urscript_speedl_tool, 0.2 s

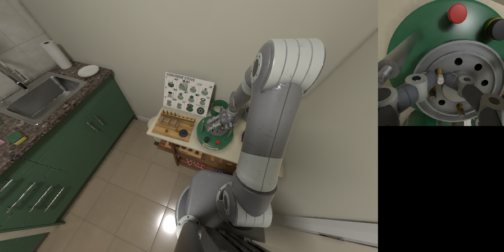R 235 752 468, -8 100 1, -99 -8 8, 7, tips 0 -18 175, 30 99 175, 0 12 178, -30 104 173. Base. Camera 1709, 0 84 54, 100 0 0

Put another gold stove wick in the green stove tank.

speedl(in_tool([0.000, 0.000, 0.000, 0.00, 0.00, 0.00]), a=5)
rq_move(236)
set_thumb([0.000, -0.023, 0.002])
set_index([0.000, 0.000, 0.000])
set_middle([0.000, 0.023, 0.002])
set_ring([0.000, 0.000, 0.000])
set_base([0.000, 0.000, 0.00])
